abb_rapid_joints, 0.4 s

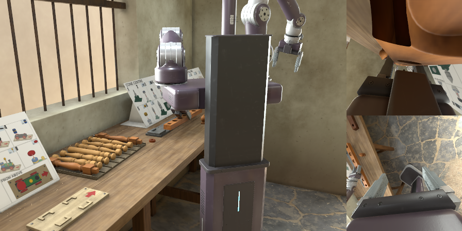R joints 76 -8 6 138 23 40 134, 176 -405 1212, 27 -1 -96, -71 -68 -19, 94. L joints -14 66 45 44 134 28 24, 600 -28 883, 56 -49 -66, 65 76 -1, 50. Torso joints 863. Base. Camera -1155 486 1378, 94 -23 -26, -25 -97 -1
T_ROB_R: MoveAbsJ [75.6,-7.6,6.4,138.5,23.3,40.4,134.2], vmax, fine, tool0;
T_ROB_R: g_MoveTo 94.0;
T_ROB_L: MoveAbsJ [-14.5,65.7,45.0,44.2,134.2,27.9,24.3], vmax, fine, tool0;
T_ROB_L: g_MoveTo 50.1;
Set_torso [863.3];
Set_base [0.0,0.0,0.0];

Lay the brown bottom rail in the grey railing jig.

T_ROB_R: MoveAbsJ [75.5,-7.7,6.4,138.5,23.3,40.4,134.3], vmax, fine, tool0;
T_ROB_L: MoveAbsJ [-13.0,67.0,42.4,45.0,130.6,27.9,27.8], vmax, fine, tool0;
T_ROB_L: g_MoveTo 40.0;
